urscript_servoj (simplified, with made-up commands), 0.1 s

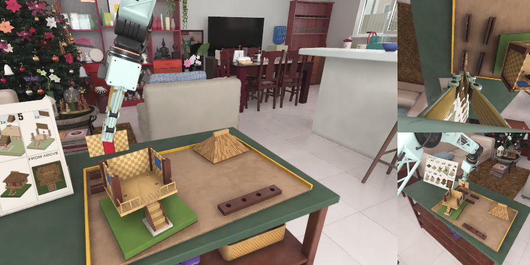R joints 62 52 67 23 61 -98, 593 -814 156, 32 13 -94, -42 91 -2, 3. Torso joints 13. Base. Camera 302 -157 435, 0 -92 -39, -100 0 -1
servoj([1.0819, 0.9067, 1.1770, 0.3998, 1.0563, -1.7177])
rq_move(251)
set_torso([0.013])
set_base([0.000, 0.000, 0.0000])

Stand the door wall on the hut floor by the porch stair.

servoj([1.0938, 0.8036, 1.2927, 0.3946, 1.0820, -1.7718])
rq_move(255)
set_base([0.000, 0.000, -0.0002])
